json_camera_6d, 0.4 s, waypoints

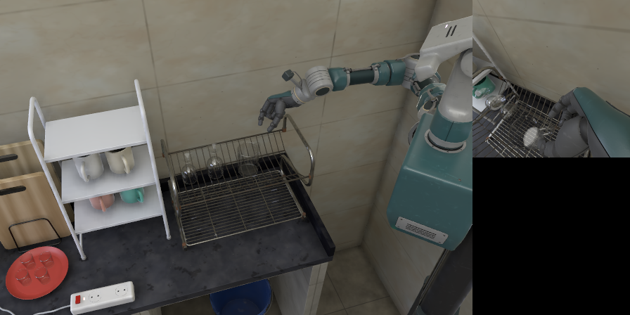R 94 -104 1410, -45 87 21, -48 -43 76, 23, tips 15 20 125, 15 73 126, 6 43 74, -10 40 66, -21 39 59. Camera 1275, -2 -72 -70
{"arm": {"position": [0.094, -0.104, 1.410], "rotation": [-0.752, -0.247, -0.611, -0.480, -0.431, 0.764], "gripper": 0.023, "thumb": [0.015, 0.020, 0.125], "index": [0.015, 0.073, 0.126], "middle": [0.006, 0.043, 0.074], "ring": [-0.010, 0.040, 0.066], "little": [-0.021, 0.039, 0.059]}}

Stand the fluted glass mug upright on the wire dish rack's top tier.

{"arm": {"position": [0.102, -0.108, 1.398], "rotation": [-0.752, -0.246, -0.611, -0.481, -0.429, 0.765], "gripper": 0.023, "thumb": [0.015, 0.020, 0.125], "index": [0.015, 0.074, 0.125], "middle": [0.006, 0.044, 0.073], "ring": [-0.010, 0.040, 0.066], "little": [-0.021, 0.039, 0.059]}}
